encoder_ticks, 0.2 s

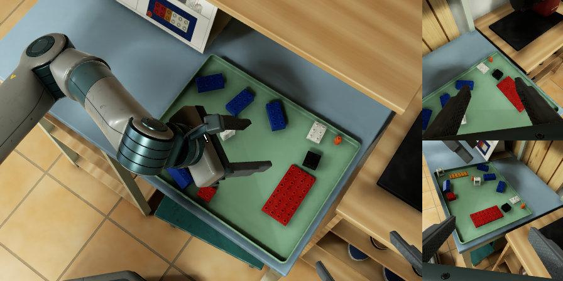R joints 27 66 5 119 -76 83 -20, 530 -357 242, 41 64 -65, 84 -54 0, 128. L joints 78 11 -62 121 -131 100 62, 589 -99 240, 59 -37 -71, -51 -86 2, 78. Torso joints 668. Camera 293 -239 1140, 27 22 -94, 59 -81 -2
2356,2794,2100,3397,1182,2991,1822,128,2931,2173,1341,3423,553,3186,2754,78,668

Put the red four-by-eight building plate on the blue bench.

2358,2794,2100,3397,1183,2991,1823,128,2977,2078,1236,3317,517,3186,2888,78,667
